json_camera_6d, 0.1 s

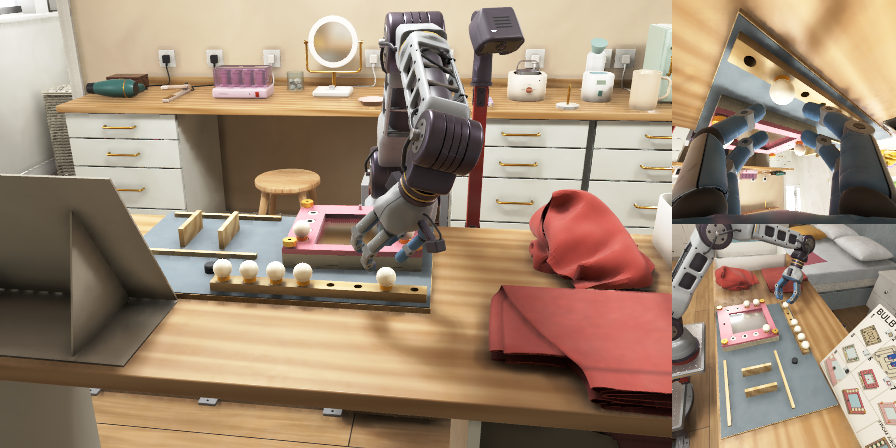R 74 43 1033, -28 60 75, -85 20 -48, 41, tips 18 -28 147, 18 29 146, -18 28 146, -18 -28 146. Base. Camera 1314, -2 -93 -37
{"arm": {"position": [0.074, 0.043, 1.033], "rotation": [0.438, 0.777, -0.452, -0.853, 0.202, -0.480], "gripper": 0.041, "thumb": [0.018, -0.028, 0.147], "index": [0.018, 0.029, 0.146], "middle": [-0.018, 0.028, 0.146], "ring": [-0.018, -0.028, 0.146]}, "base": [0.000, 0.000, 0.000]}

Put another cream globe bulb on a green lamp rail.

{"arm": {"position": [0.074, 0.059, 1.040], "rotation": [0.438, 0.777, -0.451, -0.853, 0.202, -0.480], "gripper": 0.040, "thumb": [0.019, -0.027, 0.146], "index": [0.018, 0.029, 0.146], "middle": [-0.018, 0.028, 0.146], "ring": [-0.018, -0.027, 0.146]}, "base": [0.000, 0.000, 0.000]}
